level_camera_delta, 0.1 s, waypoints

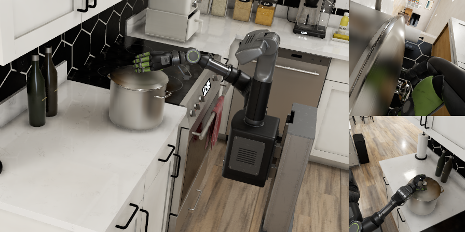R -55 757 1803, -81 40 42, -52 -18 -83, 63, tips 17 8 113, 25 86 113, 6 87 114, -12 87 111, -28 86 96. Camera 996, 5 47 88, 99 -11 0

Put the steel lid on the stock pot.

R505485497499500501503t500498500i500502500m500502500r500501500l500502500
